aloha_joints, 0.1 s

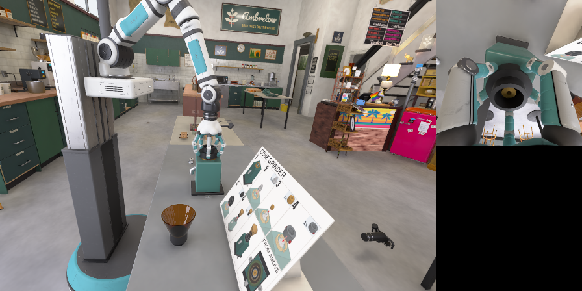R joints 21 45 113 0 22 106, 498 -164 187, 0 0 -100, -59 -81 0, 74, tips 0 -46 146, 43 -14 146, 26 36 146, -26 37 146, -44 -14 146. Torso joints 871. Base. Camera 497 -1013 521, 5 94 -33, 100 -3 6
[0.359, 0.787, 1.969, -0.004, 0.384, 1.845, 0.47, 0.000, -0.046, 0.146, 0.043, -0.014, 0.146, 0.026, 0.036, 0.146, -0.026, 0.037, 0.146, -0.044, -0.014, 0.146, 0.871, 0.000, 0.000, 0.000]

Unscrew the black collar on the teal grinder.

[0.360, 0.786, 1.970, -0.005, 0.384, 1.386, 0.38, 0.000, -0.022, 0.138, 0.011, -0.004, 0.133, 0.007, 0.009, 0.133, -0.007, 0.010, 0.133, -0.011, -0.003, 0.133, 0.871, 0.000, 0.000, 0.000]
